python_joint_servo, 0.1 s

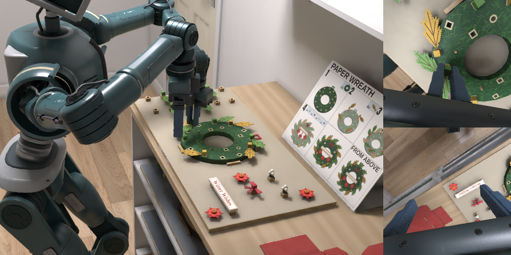R joints 127 57 -98 114 -61 102 -120, 363 -234 1150, 0 0 -100, 0 100 0, 110. L joints 98 43 -106 114 91 -79 -48, 404 161 926, -1 3 -100, 87 -48 -2, 12. Torso joints 397. Base. Camera 373 -1370 1778, 2 87 -50, 100 0 3
right.servo_j([2.224, 0.986, -1.712, 1.998, -1.073, 1.789, -2.101])
right.gripper.move(0.110)
left.servo_j([1.703, 0.744, -1.853, 1.991, 1.584, -1.384, -0.845])
left.gripper.move(0.012)
torso.move(0.397)
base.move(0.000, 0.000, 0.000)

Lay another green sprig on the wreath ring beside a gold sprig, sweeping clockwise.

right.servo_j([2.223, 0.987, -1.712, 1.999, -1.073, 1.788, -2.100])
left.servo_j([1.691, 0.571, -1.841, 1.815, 1.618, -1.367, -1.077])
